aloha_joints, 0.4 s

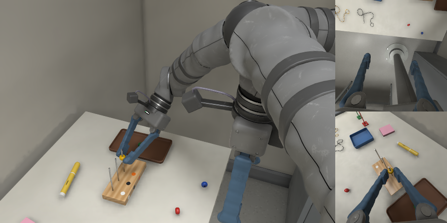R joints 102 -14 142 88 97 78 24, 669 -233 76, 51 50 -70, 70 -71 1, 16. L joints 113 25 -96 112 -102 104 -149, 414 38 305, 0 0 -100, -37 -93 0, 124. Camera 520 381 724, 4 -79 -62, -100 -5 0
[1.967, 0.436, -1.670, 1.960, -1.781, 1.815, -2.595, 1.00, 1.784, -0.247, 2.482, 1.536, 1.694, 1.369, 0.412, 0.13]

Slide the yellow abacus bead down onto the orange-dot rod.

[1.967, 0.435, -1.670, 1.960, -1.781, 1.815, -2.595, 1.00, 1.684, -0.262, 2.439, 1.483, 1.766, 1.381, 0.398, 0.25]
